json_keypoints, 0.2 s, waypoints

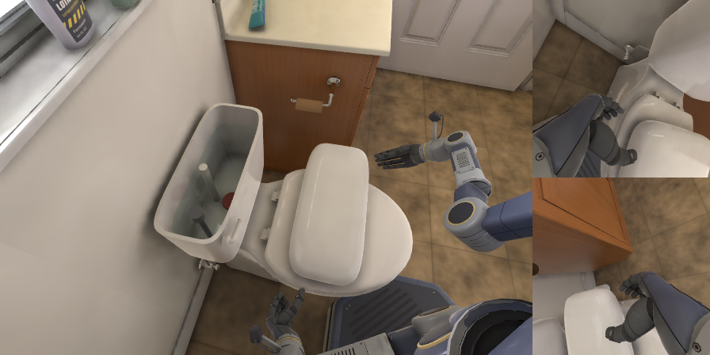R 523 -246 66, 47 82 -32, 37 -51 -77, 72, tips 14 3 125, 21 90 125, 4 90 125, -12 91 122, -27 92 108. L 306 267 62, 53 -80 -30, -31 -51 81, 73, tips 15 -3 124, 21 -91 126, 4 -91 125, -12 -92 122, -28 -91 108. Camera 196 359 884, 48 -23 -84, -51 -86 -5
{"right": {"points": [467.1, -344.5, 104.2, 506.2, -222.1, 101.4, 540.3, -269.1, 30.2], "thumb": [14.5, 3.3, 124.6], "index": [21.0, 90.1, 125.5], "middle": [4.0, 90.1, 125.3], "ring": [-12.4, 90.9, 121.7], "little": [-27.5, 92.3, 108.0]}, "left": {"points": [243.2, 362.8, 97.8, 292.0, 243.7, 99.4, 320.6, 290.7, 24.6], "thumb": [15.1, -3.2, 124.0], "index": [21.0, -90.8, 125.7], "middle": [4.1, -91.3, 125.3], "ring": [-12.4, -91.6, 121.6], "little": [-27.5, -91.4, 108.4]}}

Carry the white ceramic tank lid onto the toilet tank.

{"right": {"points": [461.0, -337.9, 73.1, 512.7, -220.5, 81.7, 540.5, -263.3, 5.0], "thumb": [14.6, 3.0, 124.5], "index": [21.0, 90.7, 125.2], "middle": [4.0, 90.2, 125.3], "ring": [-12.5, 90.4, 121.7], "little": [-27.9, 91.9, 107.6]}, "left": {"points": [235.2, 356.4, 69.1, 296.3, 243.9, 82.1, 318.6, 285.3, 1.6], "thumb": [15.2, -2.9, 124.0], "index": [21.0, -91.0, 125.7], "middle": [4.1, -91.5, 125.3], "ring": [-12.5, -91.4, 121.6], "little": [-27.7, -93.2, 108.5]}}
